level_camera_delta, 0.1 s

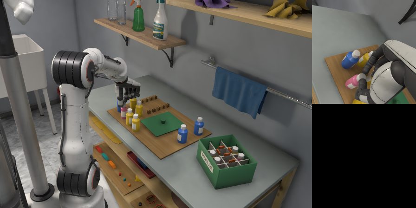R -140 692 1198, 0 100 0, 31 0 95, 5, tips 25 47 155, 26 84 157, 9 62 99, -14 57 89, -30 57 80. Base. Camera 787, 2 50 87, 100 -4 0

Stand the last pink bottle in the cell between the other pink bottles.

R500494500500500500495t502517492i503484492m500500497r500501496l500501497 B500500500
